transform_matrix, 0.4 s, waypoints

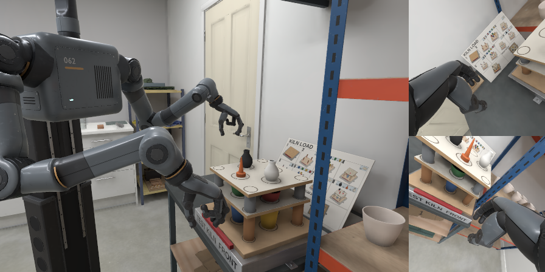R 558 -71 174, 0 0 -100, 77 64 0, 38, tips 17 20 124, 26 74 124, 6 74 125, -13 41 67. L 450 430 295, 1 0 -100, -82 -57 0, 50, tips 16 -13 123, 27 -80 124, 6 -80 125, -13 -40 66. Base. Camera 783 -541 498, -42 88 -21, 90 43 0
right matrix: -0.637 0.771 0.000 0.558 0.771 0.637 -0.003 -0.071 -0.002 -0.002 -1.000 0.174; gripper: 0.038; thumb: 0.017 0.020 0.124; index: 0.026 0.074 0.124; middle: 0.006 0.074 0.125; ring: -0.013 0.041 0.067
left matrix: 0.565 -0.825 0.006 0.450 -0.825 -0.565 -0.002 0.430 0.005 -0.004 -1.000 0.295; gripper: 0.050; thumb: 0.016 -0.013 0.123; index: 0.027 -0.080 0.124; middle: 0.006 -0.080 0.125; ring: -0.013 -0.040 0.066
base: 0.000 0.000 0.000

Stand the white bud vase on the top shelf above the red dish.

done
